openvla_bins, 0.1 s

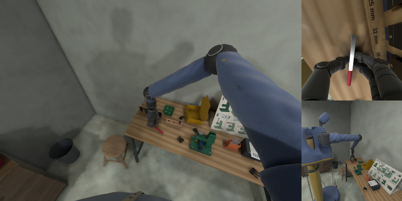R 22 209 1001, 7 75 66, 66 -53 53, 6, tips 0 -16 177, 15 14 178, -15 13 178. Base. Camera 878, 0 -71 -70

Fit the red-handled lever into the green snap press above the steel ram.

128 128 128 128 128 128 0 128 128 128 128 128 128 128 128 128 128 128 128
